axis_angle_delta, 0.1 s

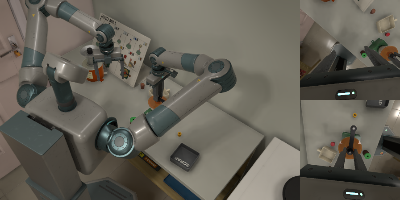R 495 -144 187, 0 0 -100, -98 18 0, 27. L 424 97 269, 0 1 -100, 63 -77 0, 111. Base. Camera -386 -627 1217, 59 36 -72, 51 -86 0

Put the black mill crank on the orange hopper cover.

right position: 0.0 -0.1 -0.5; rotation: -0.77 0.26 0.58 0.9; gripper: 2.2
left position: 0.0 0.0 0.0
base: 0.0 0.0 0.0
